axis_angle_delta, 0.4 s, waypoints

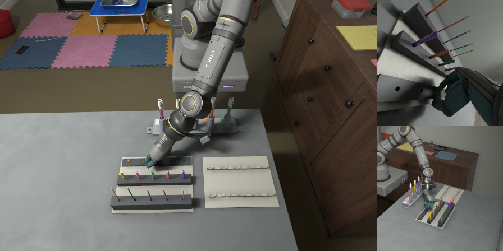R 504 -139 12, -16 -34 -93, 77 -63 10, 0, tips 14 31 90, 16 44 92, 6 36 60. Base. Camera 839 -30 602, -62 -1 -79, 0 100 -2

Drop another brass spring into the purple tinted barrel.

position: -4.9 4.8 12.8; rotation: -0.02 -0.10 1.00 4.0; thumb: 0.1 0.1 -0.1; index: 0.0 -0.2 -0.1; middle: 0.0 0.0 0.0
base: 0.0 0.0 0.0
